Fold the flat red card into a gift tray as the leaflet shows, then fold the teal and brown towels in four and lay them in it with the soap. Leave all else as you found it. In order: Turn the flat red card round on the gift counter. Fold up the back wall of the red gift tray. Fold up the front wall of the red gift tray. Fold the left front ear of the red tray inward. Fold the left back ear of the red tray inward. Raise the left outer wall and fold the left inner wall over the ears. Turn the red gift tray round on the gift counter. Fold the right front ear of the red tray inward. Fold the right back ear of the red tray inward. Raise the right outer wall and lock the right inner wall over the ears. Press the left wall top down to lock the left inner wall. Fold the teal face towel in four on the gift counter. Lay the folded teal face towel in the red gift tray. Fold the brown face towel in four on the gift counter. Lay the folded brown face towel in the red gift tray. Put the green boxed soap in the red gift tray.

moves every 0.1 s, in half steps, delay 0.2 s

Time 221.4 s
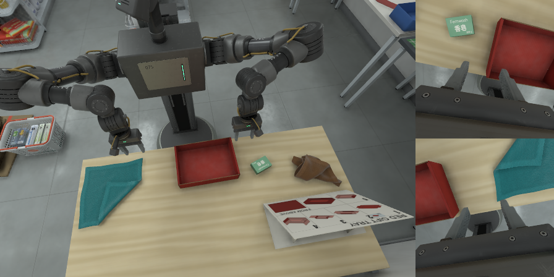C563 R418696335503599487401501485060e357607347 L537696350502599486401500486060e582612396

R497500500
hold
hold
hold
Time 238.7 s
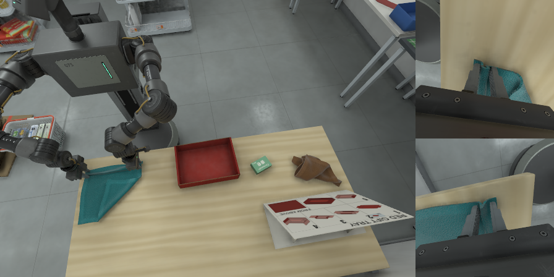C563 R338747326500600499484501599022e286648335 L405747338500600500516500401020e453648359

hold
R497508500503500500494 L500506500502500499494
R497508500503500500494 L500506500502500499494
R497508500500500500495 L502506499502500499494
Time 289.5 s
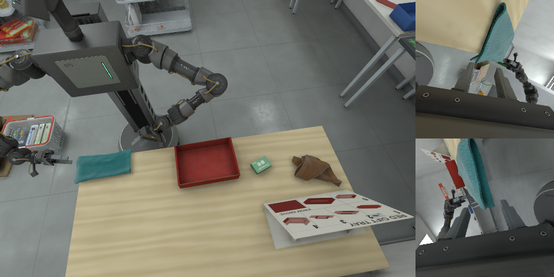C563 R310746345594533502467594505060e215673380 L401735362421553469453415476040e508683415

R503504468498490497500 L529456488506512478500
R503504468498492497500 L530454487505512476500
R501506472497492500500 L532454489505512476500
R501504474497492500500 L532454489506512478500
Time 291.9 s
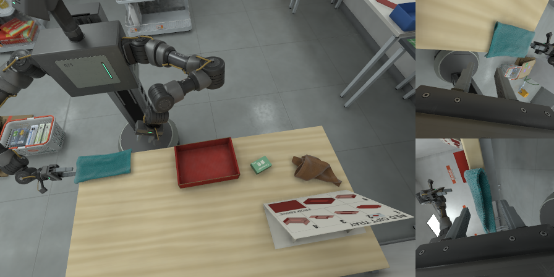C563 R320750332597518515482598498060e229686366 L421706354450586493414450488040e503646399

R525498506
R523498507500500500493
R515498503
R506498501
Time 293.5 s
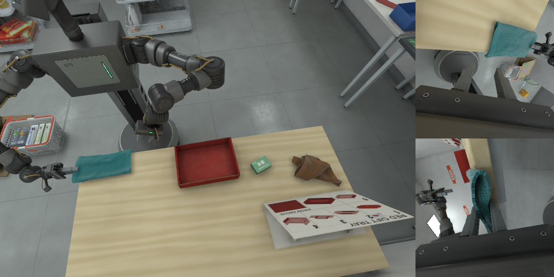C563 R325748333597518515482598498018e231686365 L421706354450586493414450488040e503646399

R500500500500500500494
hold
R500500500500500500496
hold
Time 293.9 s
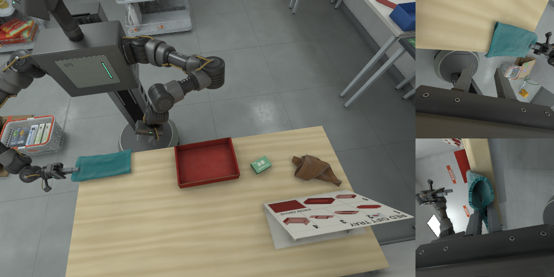C563 R325748333597518515483598498011e231686365 L421706354450586493414450488040e503646399

R500500500500500500496
R500500500500500500504
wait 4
R500498500498500501500e501490494
R500498500498500504500 L501502502
R503496500499500508500 L503502500
R503492500498500514500 L504502502
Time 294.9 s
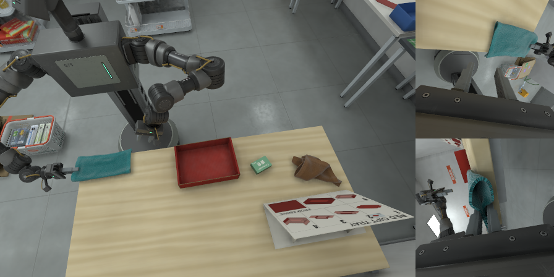C563 R325748333597518514482598497011e231685365 L421706354450586493414450488040e503646399

R504488502498500517500 L504500502
R506484501496500521500
R507482502497500525500 L503500500
R508480501496500528500 L503502500
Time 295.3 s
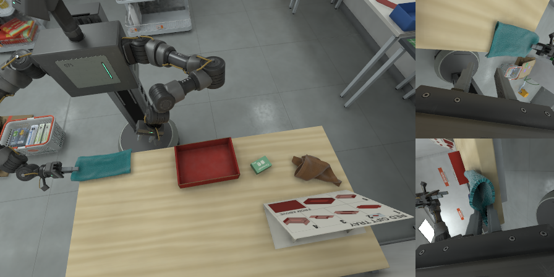C563 R326746333595528514472596496011e230680363 L421706355450586493415450488040e503647399

R511478502496500531500 L504502502
R512476503495500534500 L506502501500500503500
R516476505494498535500
R521474504495498536500 L504502502
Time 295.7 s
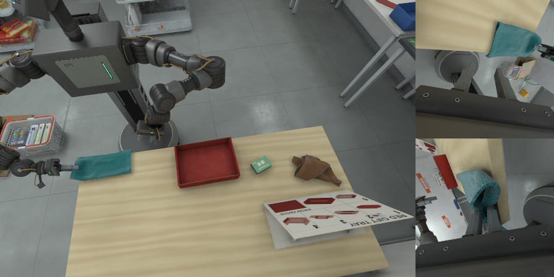C563 R328741333587548512452588494011e229669361 L422707355450586493415449488040e504647400

R522470503493500538500e539434465 L506502501e501500504
R525468503493500538500e548432464 L506502501
R528470504495500536500e561436461 L506500501
R529472505495500534500e571434461 L504500502
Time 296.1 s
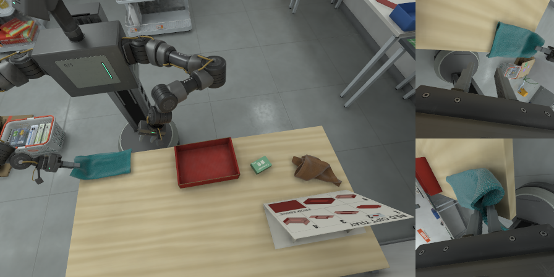C563 R332735334570570510430571490011e234656356 L423707355449586493415449488040e505648401

R529472505495498534500e578432463 L506502501498500501500
R529470505494498532504
R529470505496500531504 L504502502
R529470505495500529500 L506500501501500502500
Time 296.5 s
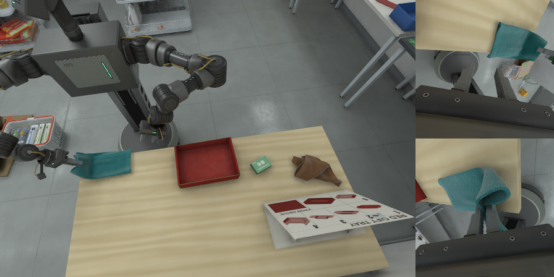C563 R339729335550586508415551488007e248642347 L424708355449586492415448488040e505648402

R529472505495500529504 L506502501
R529472505496500528500 L506502501
R531474504497500525500 L505502504498500501500
R532476506497500525500 L504502502
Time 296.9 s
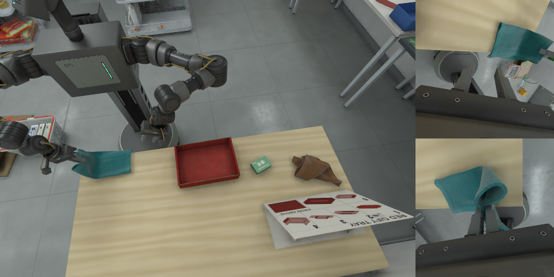C563 R345723336531595504406531486006e267629343 L425708355448585493416448488040e506648403

R533478507495500524500 L506502501
R536478508495500524500 L506502501500500503500
R538484507497500522500 L506502501
R538492507497500522500 L504502502
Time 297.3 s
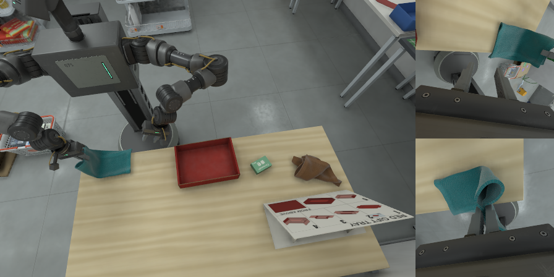C563 R353717337511599501402511486006e290619342 L426708355447584492416446488040e507649405

R538502507497500522500e597486514 L505502504
R535510506496500521500e596494517 L504502502
R535516506496498518500 L506502501
R535520506498500517500 L506502501500500503500
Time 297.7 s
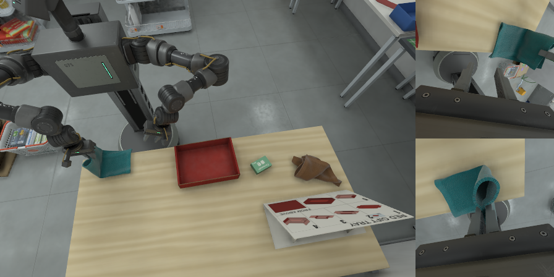C563 R360717338497600500401497486006e306616344 L427709356447584492417446488040e507650406

R534524505498500514500 L506500501
R532526506497500510500 L504500502
R529526505498500507500 L504502502
R526526505499500506500 L504502502
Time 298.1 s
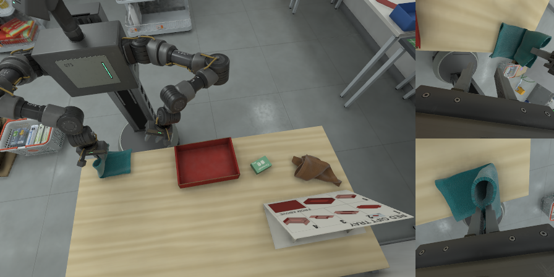C563 R367722339485599498402485486006e323619347 L429709356445583492417445488040e508650408

R526530505
R528530504498500504500 L506502501
R527530502e530542500 L506502501500498503500
R525530503 L504502502
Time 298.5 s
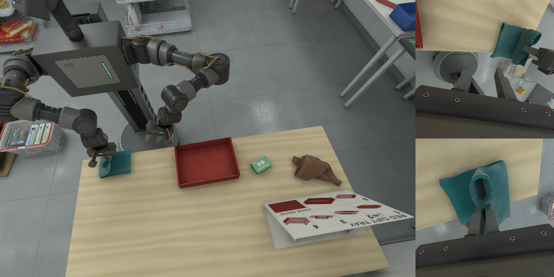C563 R373728340482598498403482486006e333624349 L430710356445583492417445488040e509651408

R524528505 L503500500
R522526506 L503500500
R521522504500500497500
R520520503e509526498 L504502502
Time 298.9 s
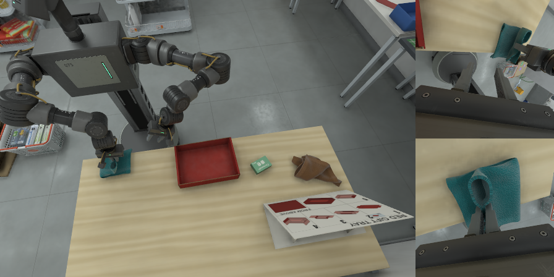C563 R379734341481598497403481486006e339632349 L431710356444583492418444487040e509651410

R517520502500500497500e508530497
R514518502e505528496 L503502500
R511514502500500497500
R510512503 L503500500500500503500
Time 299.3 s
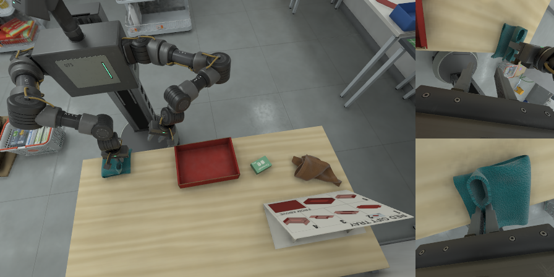C563 R383738341482598498403482486006e342637349 L431710357444583492418444487040e510651410

R507508502 L503500500
R507506502 L504502502
R504506502
R501504502500500497500
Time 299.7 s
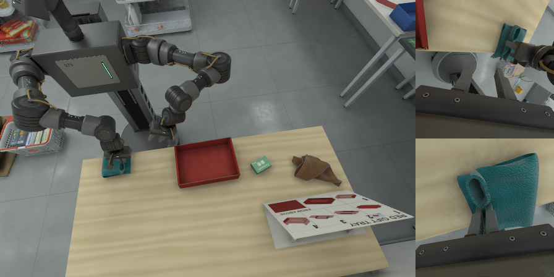C563 R385741342483599498402483486006e343641349 L432710357443582491419443488040e510652411

L500500500
hold
R500500500
hold
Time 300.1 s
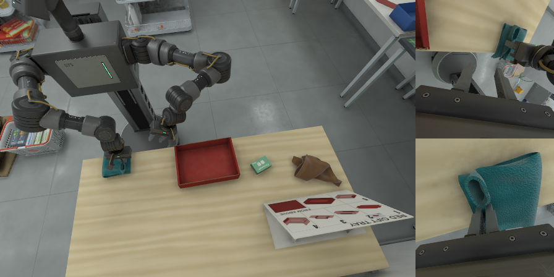C563 R385741342485599498402485486006e343641349 L432711357443582491419443488040e510652412

R500500500500500500540
R500500500500500500540
R500500500500500500540
R500500500500500500540
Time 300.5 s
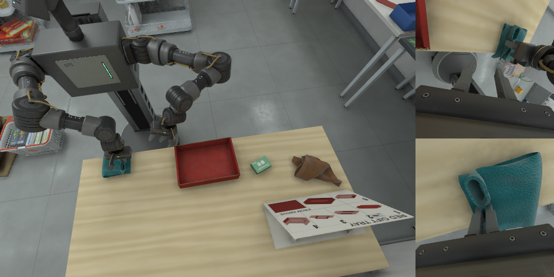C563 R385741342485599498402485486006e343641349 L433711357443582491419443487040e510652412

R500500500500500500529
hold
hold
R500498500
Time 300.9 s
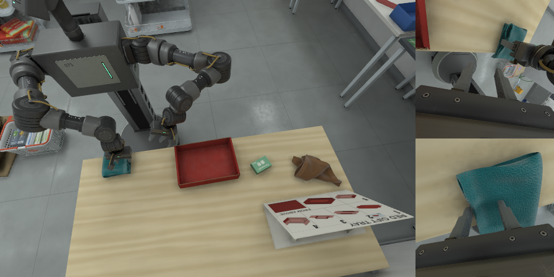C563 R385742342485599498402485486050e343641349 L433711357443582491419443488040e510652412

R503498500500500497500
R506496501501500494500
R508494501502500489500
R512492503503500485500
R514490505504500482500
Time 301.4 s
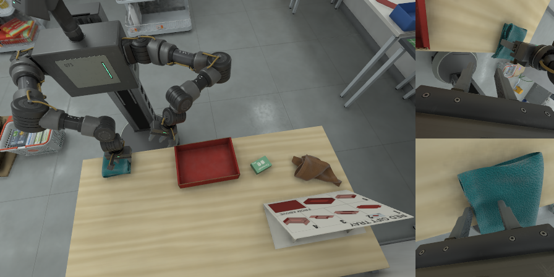C563 R386741342488599498402487486050e341641348 L433711357443582491419443488040e510652412

R516490505503500480500
R516492505503500478500
R519494505504500479500
R518496504503500480500
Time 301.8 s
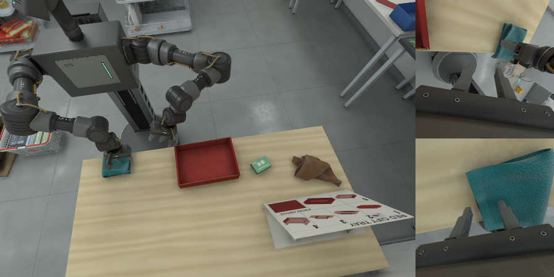C563 R389739342499600500401499486050e335641345 L432711357443582491419443488040e510652412

R518500504502500483500
R518502504502500483500
R518504504502500483500
R515506503503500485500
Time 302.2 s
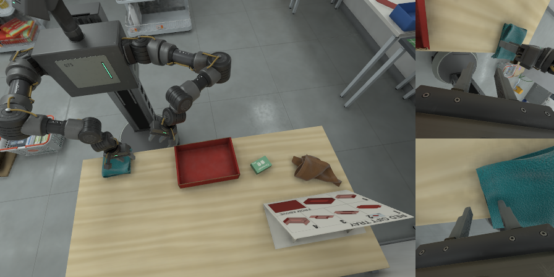C563 R393739343513599502402514486050e328643342 L432711357443582491419443488040e510652412

R511508502502500489500
R510508503501500492500
R506506501501500494500
R503504500502500496500
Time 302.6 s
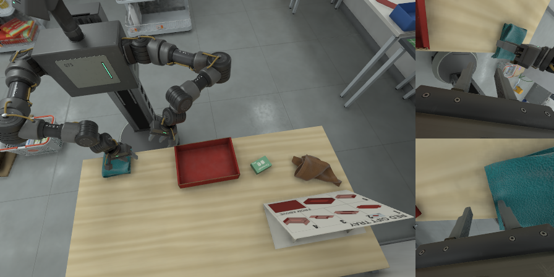C563 R397740344524597504404524486050e324646339 L432711357443582491419443488040e510652412

R500502500500500497500
hold
R498494501
R498488501
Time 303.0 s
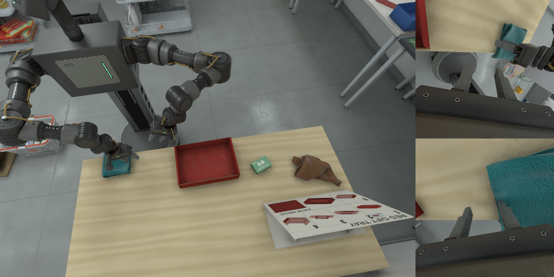C563 R397741344527596504405527486050e323648339 L433711357443582491419443488040e510652412

R497474500
R494460499
R484448499
R471444502e470450500
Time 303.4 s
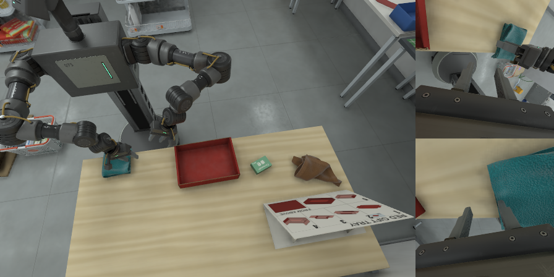C563 R397738344527596504405527486050e322646339 L433711357443582491419443488040e510652412

R457446500500500503500e462452499
R448450502e454454500
R443458501500500503500e449462499
R440464500
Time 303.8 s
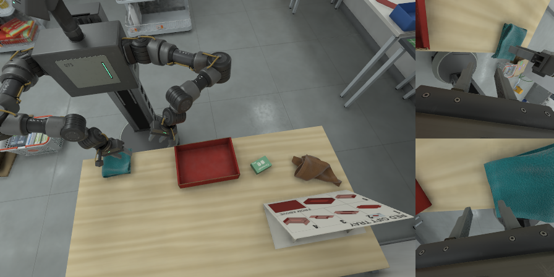C563 R391727344526596504405527486050e316637339 L433711357443582491419443488040e510652412

R443472501500500503500
R447480500501500504500
R460488500
R474492499
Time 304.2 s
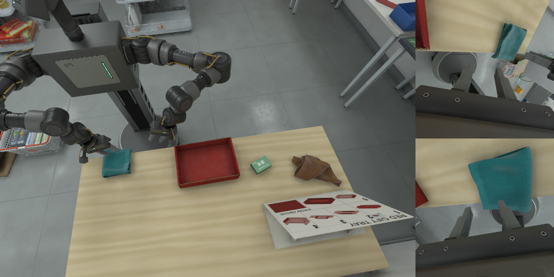C563 R378718344525597503404525486050e302629339 L432711357443582491419443488040e510652412

R486496501
hold
hold
R493498500500500497500 L498500501500500500535
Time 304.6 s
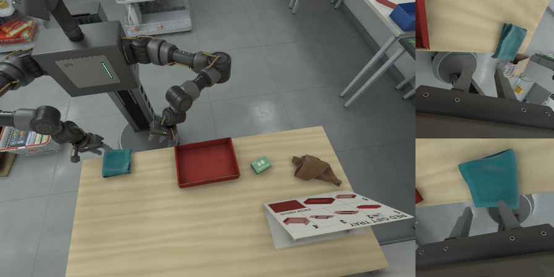C563 R373717345524597504404524486050e298628339 L432711357443582491419443488040e510652412

R484496502501500492500 L497500500
R477496503502500489500 L492502499498498501500
R474496502503500488500 L487504500497496502500
R472498503502500486500 L484506502497496502500
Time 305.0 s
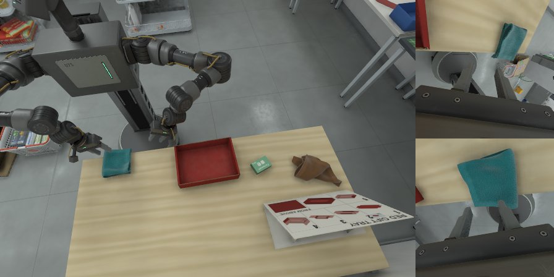C563 R371717345526596504405527486050e295628338 L432711357443582491419443488047e510652412

R472500506502500483500 L482508503497494502500
R469502506502500483500 L478512501495492504500
R465502504502500483500 L474514502496492505500
R461504505504500482500 L470514503495490506500
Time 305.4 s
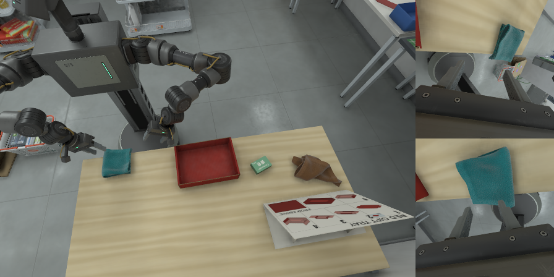C563 R366716346536593505408537487050e282632338 L429712357442581488420441486075e510654412

R461506505504500482500e417528516 L468516504493488508500
R462508506503500480500 L467518503494488509500
R462510506504500479500 L465520504496486511500
R461510505504500479500 L464520505494484512500
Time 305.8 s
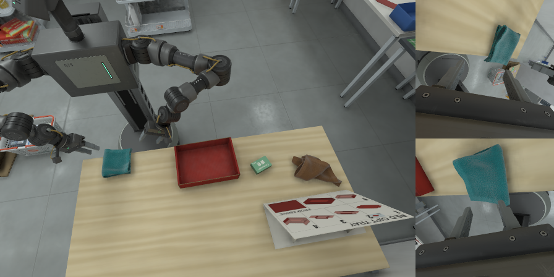C563 R357717347550587507414550488050e261640342 L422716358440577479425436482075e511659413

R458512504503500480500 L464520505494484512500
R459514506503500480500 L466520505497484512500
R462516506503500480500 L468522507498484514500
R464516505503500480500 L469524506497484515500
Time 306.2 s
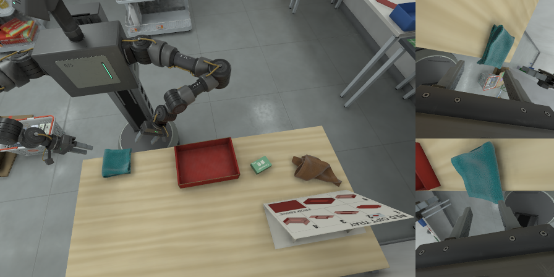C563 R349719348561579508422561489050e247648347 L416720358437572471432430477075e511663413

R464516505504500482500 L470522507497484515500
R465516504505500484500 L473522508499484516500e499532508
R468516504503500485500 L474522509502484519500e500532513
R471518505502500486500 L474524509501482522500
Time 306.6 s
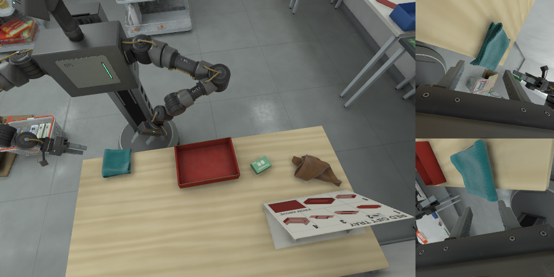C563 R341723349571569510431572490050e233657357 L409725360433564462443423471075e510671414

R472518503500500487500 L476526511499480526500
R477518503502500489500 L480524513499478528500
R481516502503500490500 L483524513500476530500
R488510501501500494500 L481526512501474532500
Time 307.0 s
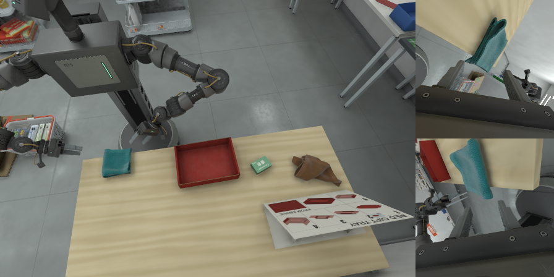C563 R335726350578561511439579491050e225662365 L403730362430554454460416463075e510680418

L483526511502476529500
L480524510501478527500
L480522510501478524500
L478520507502482519500
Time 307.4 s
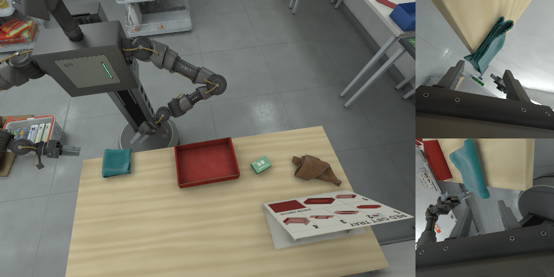C563 R332729350581558511443582492050e222664368 L399736365429538440489411457075e506697428

L475518504501484512500
L471518502499486506500
L466518501497486500500
L463512498492486493500
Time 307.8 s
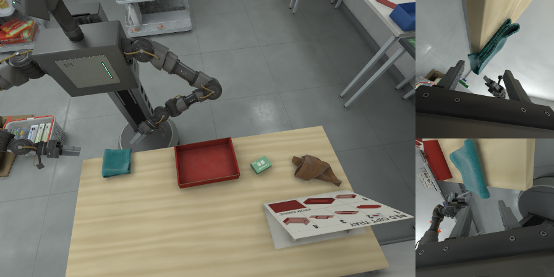C563 R332728350581558511443582492050e223664368 L395740366433530433505411455075e502707430

L459512496490484490500
L461510495490484490500e425578514
L465508494494484492500e427568513
L471506492498488494500
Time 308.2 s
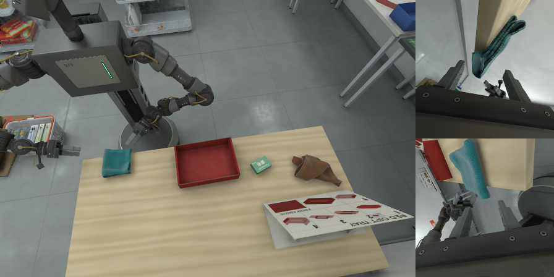C563 R332728350581558511443582492050e223664368 L387743366441529425506409460075e490722433

L476506488499490496500
L482504486499492496500
L483502488500492497500
L489500488502494499500
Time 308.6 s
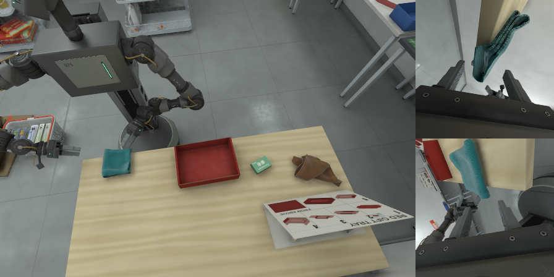C563 R332729350581558511443582492050e223664368 L380745364450530418505407463075e474735435

L490502490502496499500
L494502492
L496500495500498500500
hold
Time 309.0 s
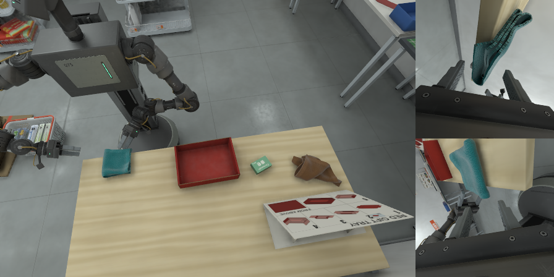C563 R332729350581558511443582492050e223664368 L377745362454531417505407463075e470738434

hold
L499500498497500500513
L498502497496500498500
L496502495493500498500
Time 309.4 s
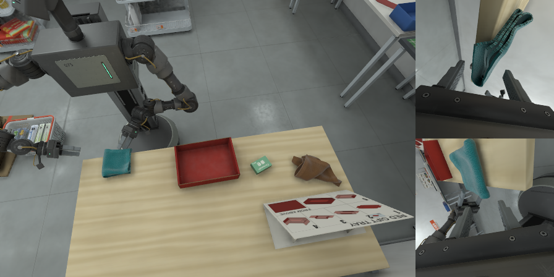C563 R332729350581558511443582492050e223664368 L377745361455531416506407463075e468739434

L495504494490500497500
L496504491489500498500
L493502488487500500500
L493500485487500500500
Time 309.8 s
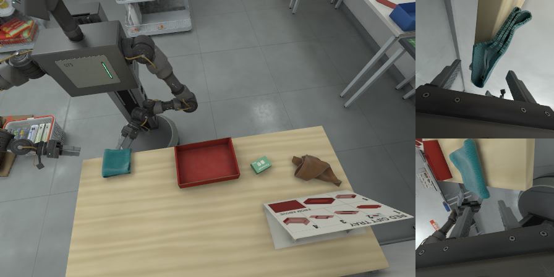C563 R332729350581558511443582492050e223664368 L376746360455527415504405468088e467740435

L492500483489500498500
L493500485492500499500
L493498488493500498500
L496498491
